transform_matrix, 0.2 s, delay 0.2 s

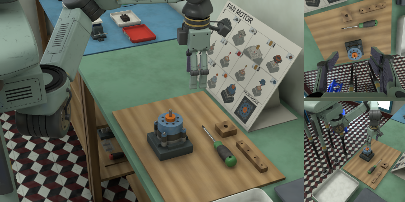R 630 -14 250, 0 0 -100, -23 -97 0, 80. Base. Camera 122 -944 864, 32 77 -55, 92 -38 0
matrix: 0.974 -0.225 0.002 0.630 -0.225 -0.974 0.003 -0.014 0.001 -0.004 -1.000 0.250; gripper: 0.080
base: 0.000 0.000 0.000

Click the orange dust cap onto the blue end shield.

done
